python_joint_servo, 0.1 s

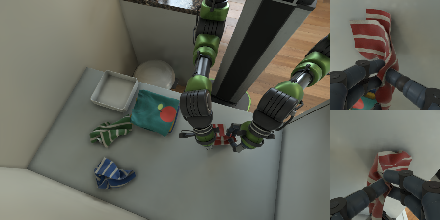R joints -11 8 98 25 -77 163, 513 -58 158, -21 17 -96, -82 -56 8, 0, tips 0 -4 140, 12 6 144, -12 7 144. L joints -25 -2 109 -15 -72 -132, 481 27 156, 0 -27 -96, 95 30 -8, 0, tips 0 8 142, 12 -8 144, -12 -9 144. Torso joints 768. Base. Camera 709 -109 831, -32 -20 -93, -43 90 -5
right.servo_j([-0.200, 0.134, 1.712, 0.435, -1.337, 2.852])
right.gripper.move(0.000)
right.move_thumb(0.000, -0.004, 0.140)
right.move_index(0.012, 0.006, 0.144)
right.move_middle(-0.012, 0.007, 0.144)
left.servo_j([-0.435, -0.030, 1.895, -0.259, -1.253, -2.297])
left.gripper.move(0.000)
left.move_thumb(0.000, 0.008, 0.142)
left.move_index(0.012, -0.008, 0.144)
left.move_middle(-0.012, -0.009, 0.144)
torso.move(0.768)
base.move(0.000, 0.000, 0.000)

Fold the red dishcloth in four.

right.servo_j([-0.214, 0.184, 1.594, 0.419, -1.262, 2.859])
right.move_thumb(0.000, 0.014, 0.129)
right.move_index(0.012, -0.009, 0.136)
right.move_middle(-0.012, -0.010, 0.135)
left.servo_j([-0.392, 0.004, 1.805, -0.244, -1.193, -2.317])
left.move_thumb(0.000, -0.013, 0.130)
left.move_index(0.012, 0.009, 0.136)
left.move_middle(-0.012, 0.009, 0.136)
